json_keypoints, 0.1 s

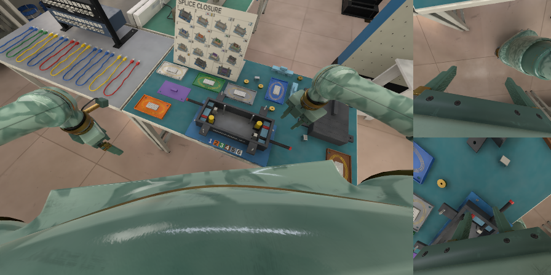R 353 -369 130, 1 0 -100, -91 -42 -1, 47. L 331 326 145, 0 -1 -100, -76 -65 1, 110. Base. Camera 105 -6 613, 40 -4 -92, -10 -99 0
{"right": {"points": [351.2, -369.0, 249.7, 383.6, -354.5, 130.2, 322.3, -382.7, 129.2]}, "left": {"points": [331.4, 326.7, 265.3, 281.7, 283.7, 145.6, 380.8, 367.9, 144.9]}, "base": [0.0, 0.0, 0.000]}

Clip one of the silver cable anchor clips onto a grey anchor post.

{"right": {"points": [338.8, -412.6, 249.3, 373.1, -406.4, 129.6, 306.4, -416.6, 129.0]}, "left": {"points": [331.4, 326.6, 265.3, 281.8, 283.7, 145.6, 380.9, 367.8, 145.0]}}
